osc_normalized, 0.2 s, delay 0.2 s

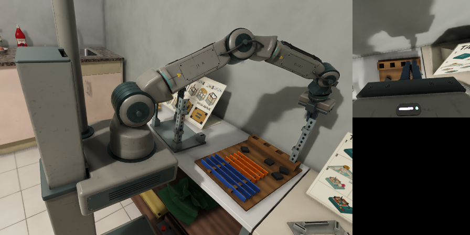R 783 -228 267, 40 1 -91, 3 -100 0, 6. Base. Camera -148 -513 604, 52 71 -47, 83 -54 11

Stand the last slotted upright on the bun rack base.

[0.001, 0.000, 0.087, 0.000, 0.000, 0.000, 1.00, 0.000, 0.000, 0.000]
